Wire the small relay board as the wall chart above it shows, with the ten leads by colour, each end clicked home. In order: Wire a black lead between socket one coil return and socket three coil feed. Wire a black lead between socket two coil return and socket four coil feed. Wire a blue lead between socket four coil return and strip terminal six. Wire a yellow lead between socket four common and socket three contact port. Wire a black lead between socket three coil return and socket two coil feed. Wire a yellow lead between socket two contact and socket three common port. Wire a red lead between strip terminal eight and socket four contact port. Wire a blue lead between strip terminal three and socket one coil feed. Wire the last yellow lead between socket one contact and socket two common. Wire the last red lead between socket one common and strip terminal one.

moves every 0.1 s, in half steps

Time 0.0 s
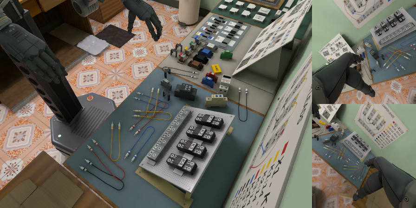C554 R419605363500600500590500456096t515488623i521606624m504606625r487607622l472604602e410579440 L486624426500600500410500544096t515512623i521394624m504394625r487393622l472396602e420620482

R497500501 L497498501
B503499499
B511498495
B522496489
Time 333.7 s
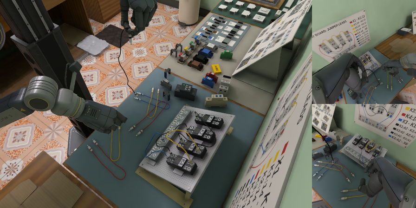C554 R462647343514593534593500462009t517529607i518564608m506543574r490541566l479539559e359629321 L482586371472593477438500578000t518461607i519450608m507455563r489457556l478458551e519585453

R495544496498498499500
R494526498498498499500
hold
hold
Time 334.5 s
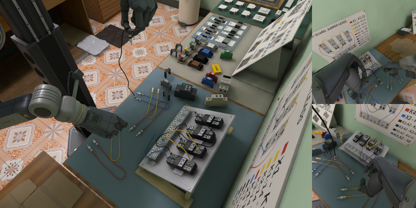C554 R461652343514593533593499463009t517529607i518564608m506543574r490541566l479539559e356630324 L482586371472593477438500578000t518461607i519450608m507455563r489457556l478458551e519585453

hold
hold
hold
hold
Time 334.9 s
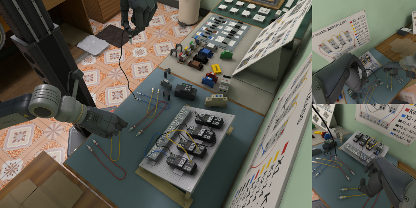C554 R461652343514593533593499463009t517529607i518564608m506543574r490541566l479539559e356630324 L482586371472593477438500578000t518461607i519450608m507455563r489457556l478458551e519585453

hold
hold
hold
hold
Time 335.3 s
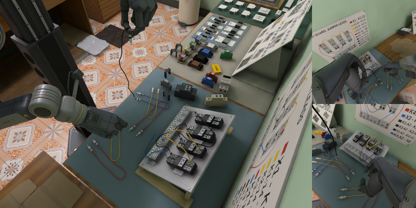C554 R461652343514593533593499463009t517529607i518564608m506543574r490541566l479539559e356630324 L482586371472593477438500578000t518461607i519450608m507455563r489457556l478458551e519585453

R513496522504500495500
R529494543509498488500
R541494562513498481500
R549494571514498478500
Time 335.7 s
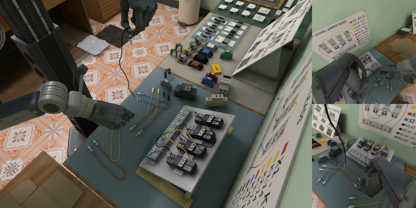C554 R469651353522589540593493464010t517529607i518564608m506543574r490541566l479539559e359634328 L482586371472593477438500578000t518461607i519450608m507455563r489457556l478458551e519585453

R545492565513500481500
R533492555512500485500
R523494542
R514494531
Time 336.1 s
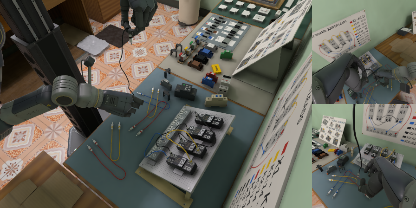C554 R476650364529584546592487464010t517529607i518564608m506543574r490541566l479539559e364641335 L482586371472593477438500578000t518461607i519450608m507455563r489457556l478458551e519585453

R509494527
R508494526
R503496516
R500498506
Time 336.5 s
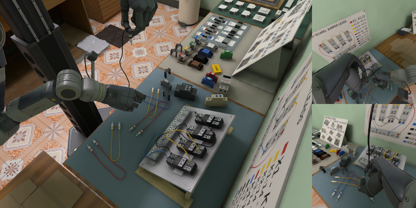C554 R478649368530584546592487464010t517529607i518564608m506543574r490541566l479539559e368643337 L482586371472593477438500578000t518461607i519450608m507455563r489457556l478458551e519585453

hold
hold
R499500497
R499502496t500504500i500496500
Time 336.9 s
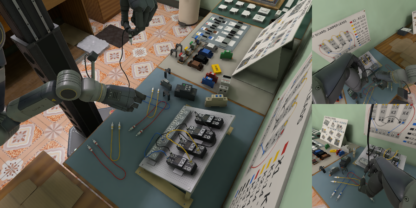C554 R478649368530584546592487464009t517529607i518564608m506543574r490541566l479539559e368643337 L482586371472593477438500578000t518461607i519450608m507455563r489457556l478458551e519585453

Rt500505500i500495500
hold
Ri500495500
Ri500495500
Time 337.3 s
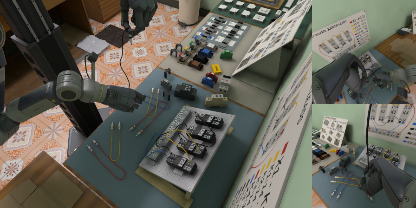C554 R478649367530584546592487464002t517534607i518559608m506543574r490541566l479539559e368643337 L482586371472593477438500578000t518461607i519450608m507455563r489457556l478458551e519585453

Rt500501500i501495500
Rt500502500i501495500
Rt500503500i501495500
Rt500503500i500495500
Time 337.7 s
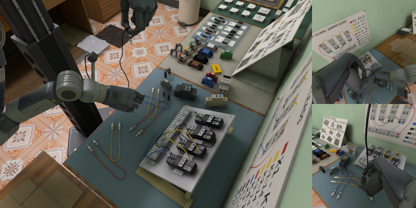C554 R478649367530584546592487464000t517536607i519553608m506543574r490541566l479539559e368643337 L482586371472593477438500578000t518461607i519450608m507455563r489457556l478458551e519585453

Rt500503500i500495499
Rt500504499i501495498
Rt500505499
Rt500503499
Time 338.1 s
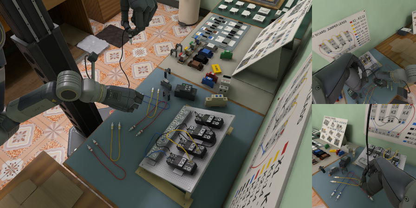C554 R478649367530584546592487464000t518538607i520551609m506543574r490541566l479539559e368643337 L482586371472593477438500578000t518461607i519450608m507455563r489457556l478458551e519585453

Rt500504497i500496497m500500499r500500499
Rt500505497i500495497m500500497r500500497l500501498
hold
Ri501495497m500500497r500500497l500500498
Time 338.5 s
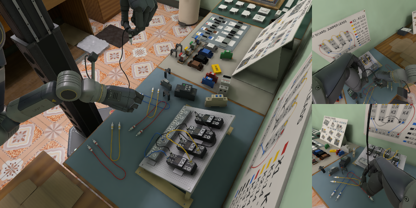C554 R478649367530584546592487464000t518538607i519551608m506543572r491541564l479540558e368643337 L482586371472593477438500578000t518461607i519450608m507455563r489457556l478458551e519585453

Rm500500497r499500498l500500498
hold
Rr500500499
hold
hold
Rr500501499
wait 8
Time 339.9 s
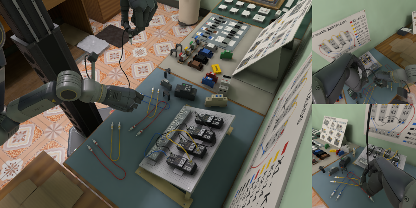C554 R478649367530584546592487464000t518538607i519551608m506543569r490541561l479539556e368643337 L482586371472593477438500578000t518461607i519450608m507455563r489457556l478458551e519585453

hold
hold
hold
hold
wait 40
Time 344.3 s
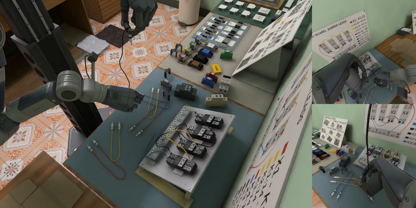C554 R478649367530584546592487464000t518538607i519551608m506543569r490541561l479539556e368643337 L482586371472593477438500578000t518461607i519450608m507455563r489457556l478458551e519585453

hold
hold
hold
hold
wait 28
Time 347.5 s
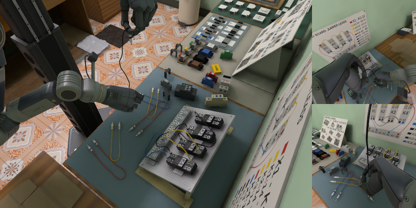C554 R478649367530584546592487464000t518538607i519551608m506543569r490541561l479539556e368643337 L482586371472593477438500578000t518461607i519450608m507455563r489457556l478458551e519585453

R508492490496500499500 L513514500500500494500
R518484475492502497500 L529532498501500485500
R529478462491502497500 L549546494501502475500
R535472451488502498500e540480455 L562556493501502468500e495526537
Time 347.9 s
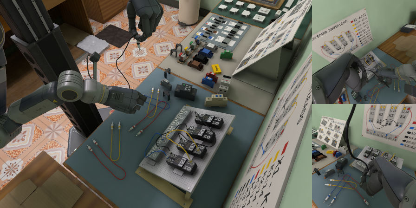C554 R482646362531585542592484463000t518538607i519551608m506543569r490541561l479539556e372642334 L489592371482596478438506579000t518461607i519450608m507455563r489457556l478458551e519589456

R541466447486504497500e545472446 L569562491501502467500e493528542
R542464443485504495500e544468448 L571564492502502465500e490532539
R542464443485504495500e541466451 L571566492500500464500e489534536
R542466443485504495500e539464457 L569566493500500464500
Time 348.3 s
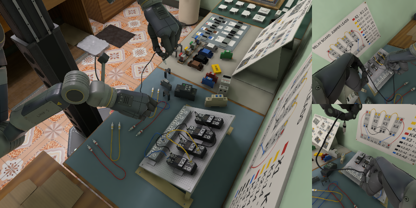C554 R491639349534588532590478463000t518538607i519551608m506543569r490541561l479539556e382635323 L506606368507598480443520579000t518461607i519450608m507455563r489457556l478458551e517596465

R544476444483504494500e536468466 L569566493500502464500
R546490444482504496500e530474475 L571568492502502465500
R546516449482504496500l500501499e523486489 L571568492502502465500
R544538454483504494500i501494496m500500499e516500502 L572568490500500464500
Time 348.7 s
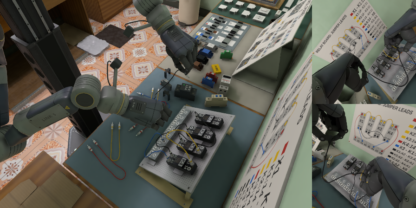C554 R502638337538591519589471464000t518538607i519551608m506543569r490541561l478540556e389630317 L523621367532593482451533581000t518461607i519450608m507455563r489457556l478458551e513603471

R536550464485504495500t501506497m500501498r500500499e511510510 L570572489500500464500
R527550473487504495500t501507496i502493495r500500498l501500499e508512513 L565574490500502464500
R519542482491504497500t501508496m500501498l501500498 L558574487500502466500
R516534486i502492495m500500498r500501498 L550572486500500470500
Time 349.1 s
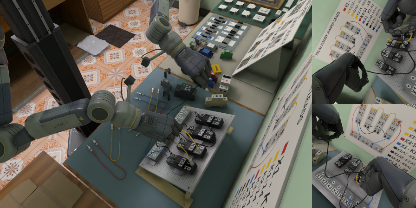C554 R509648330541591510587465465000t518538606i519551608m506544567r490541560l479540554e390632319 L538637364555582482462544582000t518461607i519450608m507455563r489457556l478458551e508613474

R512528490t501509496m500500498l500501498 L534560487500500481500
R507524492t501509495i502491494m500500498r499501498 L519544490
R503514497t501510495m500500498 L508522495
Rt501510494r500501498l500501499
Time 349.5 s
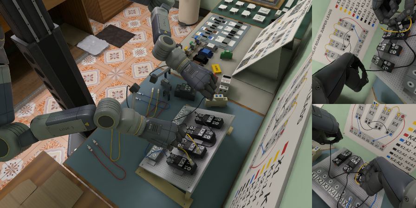C554 R511653328541591509587465465000t518539607i519550608m506545565r490542558l478541552e391632320 L544647362561577482466546582000t518461607i519450608m507455563r489457556l478458551e504619472

Rm500500498 L499498502
Rl500500499 L497498501
hold
R497500501
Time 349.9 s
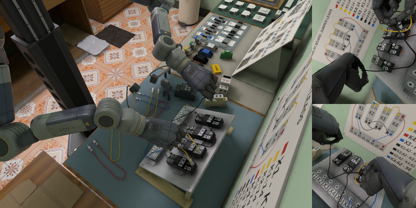C554 R511653328541591509587465465000t518539607i519551608m507545563r490543556l478542551e391633320 L544647362561577482466546582000t518461607i519450608m507455563r489457556l478458551e504619472

hold
hold
hold
R499498502494504504500
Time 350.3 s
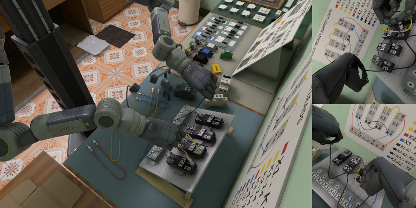C554 R511653328541591509587465465000t518539607i519551608m507545563r490543556l478542551e391633320 L544647362561577482466546582000t518461607i519450608m507455563r489457556l478458551e504619472

R499500502486508510500
R501500503485508512500
R502500501485508512500
R502502501485508512500
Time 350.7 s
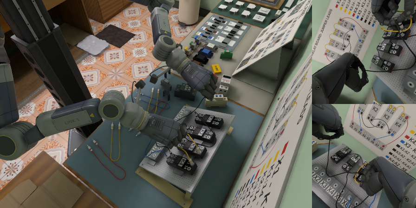C554 R512654328534594498587468463000t518539607i519551608m507545563r490543556l478542551e396632321 L544647362561577482466546582000t518461607i519450608m507455563r489457556l478458551e504619472

R502502501486508510500
R500500500492506505500
hold
hold
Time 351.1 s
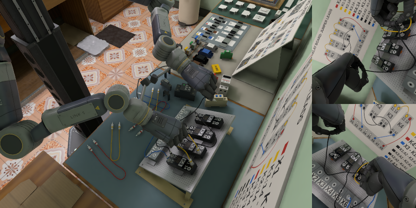C554 R512654327529595490587470462000t518539607i519551608m507545563r490543556l478542551e400631321 L544647362561577482466546582000t518461607i519450608m507455563r489457556l478458551e504619472

R496500501
R496502499
R498506499
R501508498
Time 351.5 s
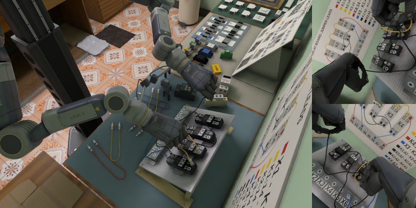C554 R512655327529595491587470462000t518539607i519551608m507545563r490543556l478542551e399632321 L544647362561577482466546582000t518461607i519450608m507455563r489457556l478458551e504619472

R503508499
R501508498
hold
R501508498499500502500
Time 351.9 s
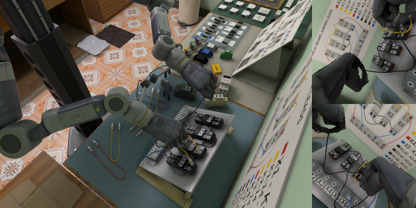C554 R512656327529595490587469462000t518539606i519550607m507545563r490543556l478542551e399632322 L543647362561577482466546582000t518461607i519450608m507455563r489457556l478458551e504619472

R501508498
hold
R498506499t501510495
R496502501
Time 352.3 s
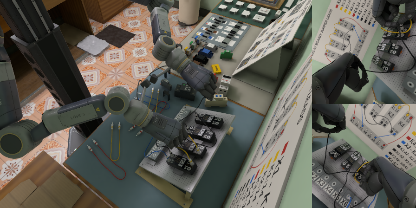C554 R512656327529595490587470462000t518539606i519550607m507545563r490543556l478542551e399632322 L544647362561577482466546582000t518461607i519450608m507455563r489457556l478458551e504619472

R492496504e496496494
R492494504
Ri502491494
hold
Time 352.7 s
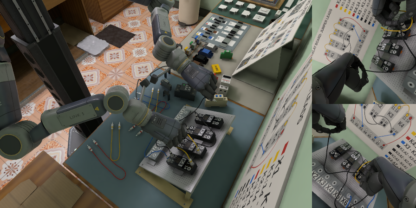C554 R511655327528595490587470462000t518539606i519550608m507545563r490543556l478542551e399631321 L544647362561577482466546582000t518461607i519450608m507455563r489457556l478458551e504619472

hold
hold
R500498500
R503498499
hold
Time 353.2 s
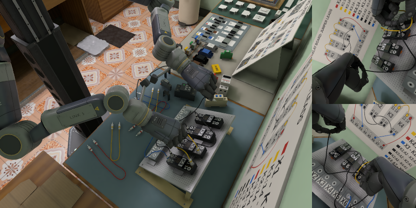C554 R512655327528595490587470462000t518539606i519550608m507545563r490543556l478542551e399631321 L544647362561577482466546582000t518461607i519450608m507455563r489457556l478458551e504619472

hold
hold
R497500501
R499502502
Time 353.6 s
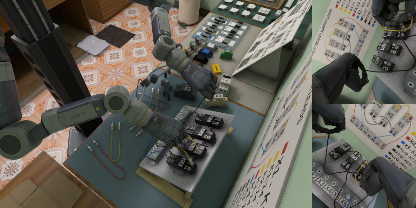C554 R512655327529595490587470462000t518539606i519550608m507545563r490543556l478542551e399631321 L544647362561577482466546582000t518461607i519450608m507455563r489457556l478458551e504619472

R499504502
R500504500
R500506500
R499508497
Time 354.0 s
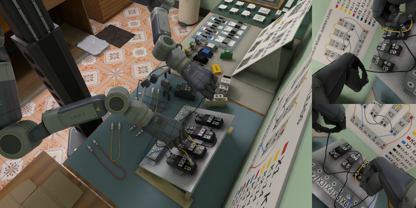C554 R512656327529595490587470462000t518539606i519550607m507545563r490543556l478542551e399631321 L544647362561577482466546582000t518461607i519450608m507455563r489457556l478458551e504619472

hold
hold
hold
R503506499t502514492i503487491
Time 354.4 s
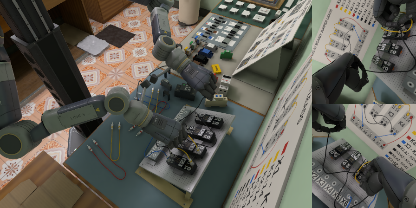C554 R512656327529595490587470462000t518539606i519550607m507545563r490543556l478542551e399631321 L544647362561577482466546582000t518461607i519450608m507455563r489457556l478458551e504619472

R504508499t502517490i503485489
R505510498
R503514497
R501518496i503485489
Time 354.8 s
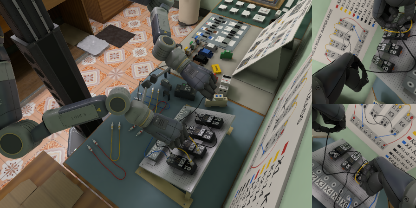C554 R513656327529595490587469462000t518539605i520550607m507545563r490543556l478542551e400631321 L544647362561577482466546582000t518461607i519450608m507455563r489457556l478458551e504619472

R502522494
R504524495i503485490
R504526495
R503526492
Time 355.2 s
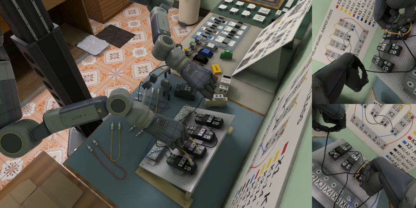C554 R513657327530595490587469462000t518539604i520550606m507545563r490543556l478542551e400631321 L543647362562577482466546582000t518461607i519450608m507455563r489457556l478458551e504619471

R502524490
R503524492
R503524497
R499526497
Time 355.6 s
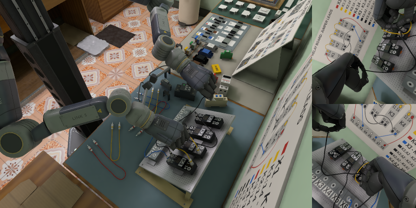C554 R514657326530595490587469462000t518540604i520550605m507545563r490543556l478542551e400631321 L543647362561577482466546582000t518461607i519450608m507455563r489457556l478458551e504619471

R497526497
R498520495
R499514496
hold
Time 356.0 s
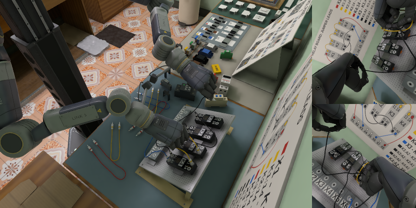C554 R513657327530595490587469462000t518540604i520550605m507545563r490543556l478542551e400632322 L544647362561577482466546582000t518461607i519450608m507455563r489457556l478458551e504619471

hold
hold
R498518495
R496520494
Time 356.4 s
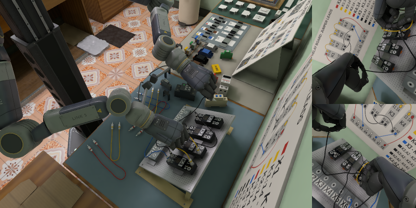C554 R513657326530595490587469462000t518540604i520550606m507545563r490543556l478542551e400632322 L544647362561577482466546582000t518461607i519450608m507455563r489457556l478458551e504619471

R496524492
R498528493
R501532492
R503538492
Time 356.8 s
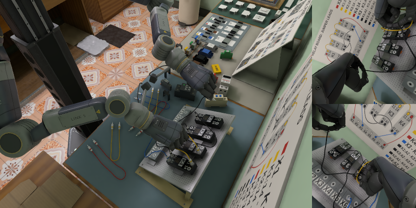C554 R513657326530595490587468462000t518540604i520550605m507545563r490543556l478542551e399632322 L543647362562577482466546582000t518461607i519450608m507455563r489457556l478458551e504619471

R503542492
R505540491
R504542489
R504546489i503486493
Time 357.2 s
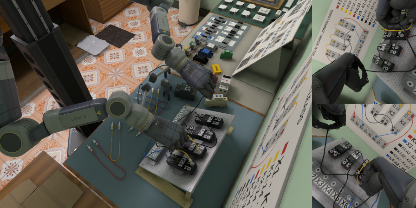C554 R513659326531595490587468463000t518539603i520550604m507545563r490543556l478542551e399632322 L543646362562577482466547582000t518461607i519450608m507455563r489457556l478458551e504619471

R505546487
R505544485t499497503i499502503m500499511r500497510l501498508e500500500
R507544488t500504500i500497500m500499509r500497508l501498507e502500501
R508544490t501510497i502492497m500500505r500499504l501499503e502504505
